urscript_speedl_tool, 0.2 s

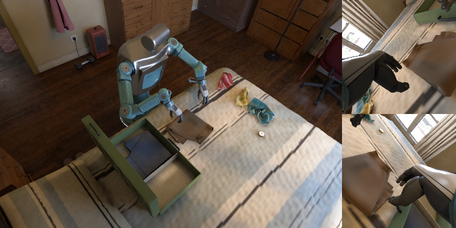R 125 1227 914, 0 100 -1, 84 -1 -54, 47, tips 15 16 124, 21 78 125, 4 78 125. L 326 1227 1098, 0 100 0, -50 0 87, 47, tips 15 -16 124, 21 -78 126, 4 -78 125. Base. Camera 1409, 6 79 61, 100 -7 0

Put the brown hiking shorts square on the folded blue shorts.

speedl(in_tool([-0.007, -0.032, -0.018, 0.00, 0.00, 0.00]), a=5) # right
rq_move(130) # right
set_thumb([0.000, 0.000, 0.000]) # right
set_index([0.000, 0.000, 0.000]) # right
set_middle([0.000, 0.000, 0.000]) # right
speedl(in_tool([0.001, 0.026, -0.016, 0.00, 0.00, 0.00]), a=5) # left
rq_move(131) # left
set_thumb([0.000, 0.000, 0.000]) # left
set_index([0.000, 0.000, 0.000]) # left
set_middle([0.000, 0.000, 0.000]) # left
set_base([0.000, 0.000, 0.00])
